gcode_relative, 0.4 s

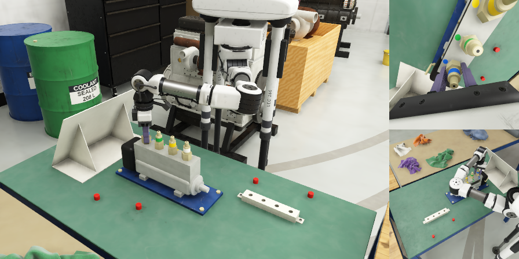R 644 -242 181, 0 0 -100, 91 42 0, 33. Base. Camera 1612 250 809, -83 -26 -48, -30 95 1

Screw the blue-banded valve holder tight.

G91 G1 X0.0 Y0.0 Z0.0 A0.0 B0.0 C1.9 S43.8
